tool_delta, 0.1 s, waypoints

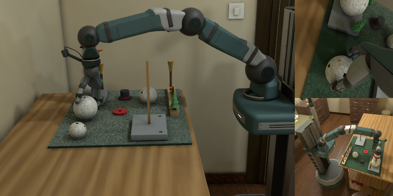R -233 453 1210, -29 80 -53, 38 60 70, 76, tips 15 2 124, 21 93 126, 4 94 125. Base. Camera 517, -1 34 94, 100 3 0

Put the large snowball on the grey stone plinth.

R493498497500481475486t500507501i500496501m500497500 B500500500
